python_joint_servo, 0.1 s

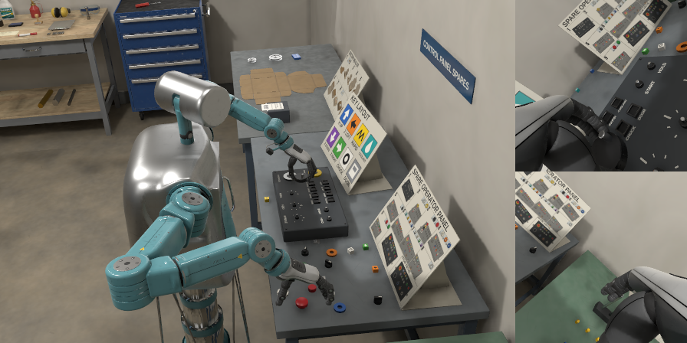R joints 75 116 -68 140 82 -55 31, 308 -417 319, 0 0 -100, 100 0 0, 96, tips 15 -12 123, 21 106 124, 4 106 125. L joints 60 88 -87 105 79 -25 3, 411 440 125, 0 0 -100, -95 31 0, 46, tips 16 -14 125, 24 -75 125, 6 -76 126. Torso joints 415. Base. Camera 193 -1400 1304, 2 85 -53, 100 -6 -6
right.servo_j([1.316, 2.031, -1.182, 2.436, 1.433, -0.960, 0.533])
right.gripper.move(0.096)
right.move_thumb(0.015, -0.012, 0.123)
right.move_index(0.021, 0.106, 0.124)
right.move_middle(0.004, 0.106, 0.125)
left.servo_j([1.054, 1.528, -1.510, 1.824, 1.373, -0.433, 0.049])
left.gripper.move(0.046)
left.move_thumb(0.016, -0.014, 0.125)
left.move_index(0.024, -0.075, 0.125)
left.move_middle(0.006, -0.076, 0.126)
torso.move(0.415)
base.move(0.000, 0.000, 0.000)

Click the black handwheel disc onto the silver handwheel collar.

left.servo_j([1.038, 1.550, -1.512, 1.754, 1.624, -0.412, -0.248])
left.gripper.move(0.031)
left.move_thumb(0.016, -0.020, 0.124)
left.move_index(0.023, -0.072, 0.125)
left.move_middle(0.006, -0.073, 0.124)
